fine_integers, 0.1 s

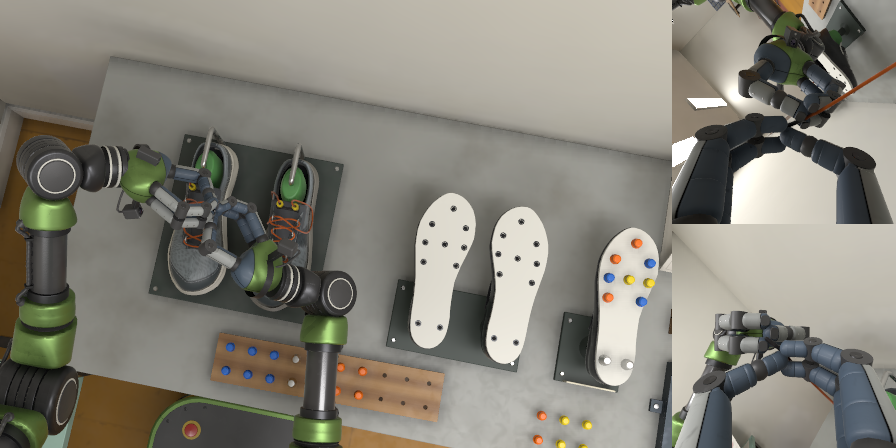R 619 28 345, 61 75 26, 70 -35 -63, 0, tips 0 -5 129, 12 5 131, -12 3 130. L 618 11 371, -24 -96 -16, 72 -7 -69, 0, tips 0 5 129, 12 -6 131, -12 -4 131. Base. Camera 489 -206 1452, 13 4 -99, 19 -98 -1
61937,2754,34486,-14201,-1264,-13030,0,0,-481,12909,1151,523,13065,-1152,320,13049,61751,1144,37065,10716,18693,-17663,0,0,497,12866,1152,-558,13138,-1152,-422,13057,0,0,0

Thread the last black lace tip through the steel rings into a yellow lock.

61961,2762,34484,-14218,-1269,-13028,0,0,-258,12783,1151,338,12966,-1151,118,12929,61734,1139,37068,10716,18695,-17662,286,0,1104,12971,1151,-923,13126,-1151,-895,13081,-3,4,2
